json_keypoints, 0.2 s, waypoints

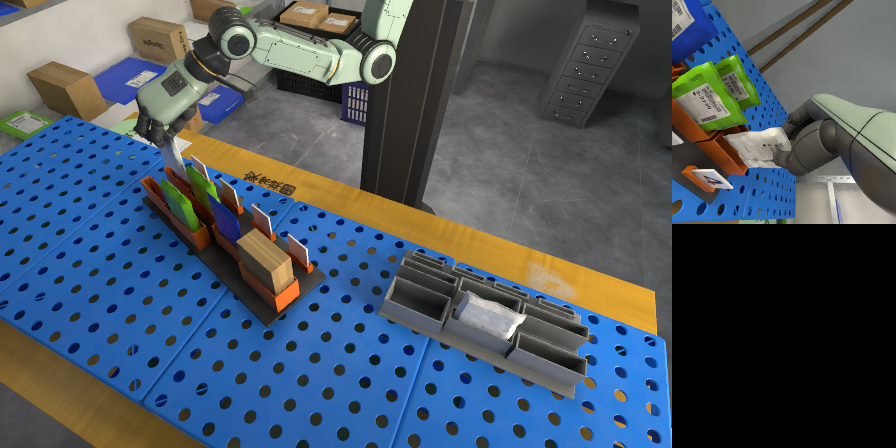R 506 -442 269, -11 -52 -85, 92 -37 11, 8, tips 20 42 148, 31 70 149, 8 69 149, -13 51 68. Camera 1048 95 774, -62 -18 -76, -29 96 1
{"arm": {"points": [518.8, -380.1, 370.9, 493.1, -436.9, 267.5, 519.0, -447.5, 270.7], "thumb": [19.8, 41.8, 148.1], "index": [30.8, 69.5, 149.3], "middle": [7.6, 68.8, 149.5], "ring": [-13.3, 51.3, 67.5]}}

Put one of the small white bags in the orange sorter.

{"arm": {"points": [520.0, -377.7, 366.0, 497.6, -438.1, 264.3, 516.2, -445.3, 266.5], "thumb": [22.6, 66.0, 138.8], "index": [28.9, 59.2, 145.3], "middle": [6.9, 56.1, 143.6], "ring": [-13.3, 50.5, 68.0]}}
